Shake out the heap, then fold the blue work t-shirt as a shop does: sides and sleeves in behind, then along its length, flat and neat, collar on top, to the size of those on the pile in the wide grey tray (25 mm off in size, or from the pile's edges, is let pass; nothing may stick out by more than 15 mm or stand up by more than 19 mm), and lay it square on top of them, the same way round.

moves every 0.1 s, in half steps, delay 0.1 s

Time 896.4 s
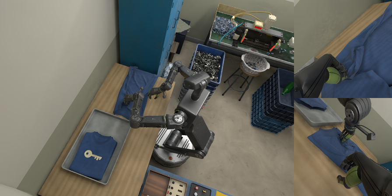C557 R550901504500600500400500506026t515526624i521567625m504567625r487568622l472570609e608860573 L493913498500600500593501463000t515460625i522449626m503451625r487453622l472451609e510844414

L487454504
L485456505500502500500
L477462506500506502500
L469464510501508504500
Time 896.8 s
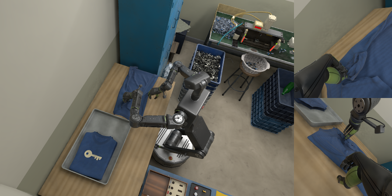C557 R550901504500600500400500506026t515526624i521567625m504567625r487568622l472570609e608860573 L489904499499600500592501461000t515460625i522449626m503451625r487453622l472451609e510840413

L467468510503508504500
L467468510503508504500e500484502
L467466510503508506500e500482502
L469466510503510506500
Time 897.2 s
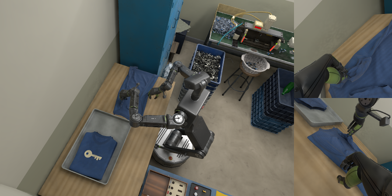C557 R550901504500600500400500506026t515526624i521567625m504567625r487568622l472570609e608860573 L481897501496600502590504456000t515460625i522449626m503451625r487453622l472451609e510837413

L469468510503510504500
L467468510501508504500
L467468510501508506500
L473472509503506506500
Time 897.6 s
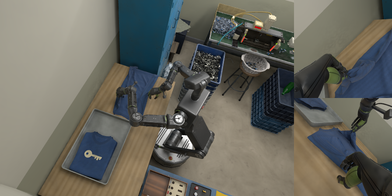C557 R550901504500600500400500506026t515526624i521567625m504567625r487568622l472570609e608860573 L473891503493600503586508450000t515460625i522449626m503451625r487453622l472451609e510835413

L486482502
hold
hold
hold
hold
